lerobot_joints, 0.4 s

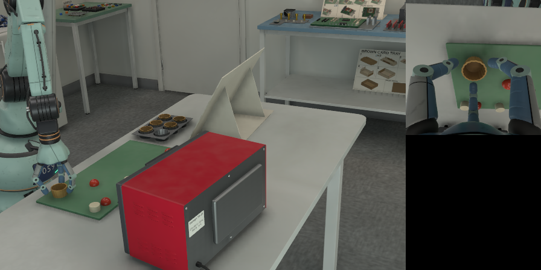R joints 36 17 126 14 29 -107, 285 -229 790, 0 0 -100, 51 86 0, 62, tips 0 -39 146, 34 19 146, -34 19 147. Torso joints 162. Base. Camera 1295 -1247 1520, -42 82 -40, 90 43 -5
{"j1.pos": 36.4, "j2.pos": 16.9, "j3.pos": 125.8, "j4.pos": 13.9, "j5.pos": 28.9, "j6.pos": -107.2, "grip.pos": 44, "thumb_x.pos": 0.0, "thumb_y.pos": -39.3, "thumb_z.pos": 146.0, "index_x.pos": 33.8, "index_y.pos": 19.3, "index_z.pos": 146.3, "middle_x.pos": -33.8, "middle_y.pos": 19.4, "middle_z.pos": 146.5, "t1.pos": 162.0, "forward.pos": 0.0, "left.pos": 0.0, "turn_left.pos": 0.0}

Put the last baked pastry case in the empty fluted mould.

{"j1.pos": 36.4, "j2.pos": 17.0, "j3.pos": 125.8, "j4.pos": 14.0, "j5.pos": 28.7, "j6.pos": -107.3, "grip.pos": 31, "thumb_x.pos": 0.0, "thumb_y.pos": -28.3, "thumb_z.pos": 146.0, "index_x.pos": 23.7, "index_y.pos": 13.3, "index_z.pos": 146.3, "middle_x.pos": -23.8, "middle_y.pos": 13.4, "middle_z.pos": 146.5, "t1.pos": 162.0, "forward.pos": -0.2, "left.pos": 0.1, "turn_left.pos": 0.0}
